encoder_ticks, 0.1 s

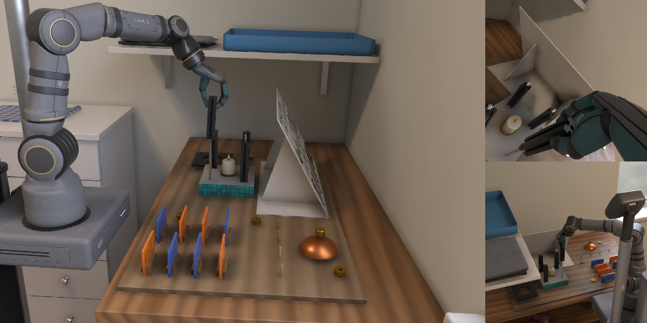R joints -6 1 44 97 -30 60 58, 388 288 1080, -2 2 -100, 100 4 -2, 16, tips 13 25 104, 21 53 105, 5 53 105. Torso joints 495. Base. Camera 544 -898 1344, -5 94 -34, 100 7 3
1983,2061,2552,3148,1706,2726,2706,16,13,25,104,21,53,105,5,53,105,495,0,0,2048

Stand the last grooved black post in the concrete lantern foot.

1983,2059,2551,3164,1703,2712,2715,1,15,41,99,19,44,102,5,46,102,495,0,0,2048
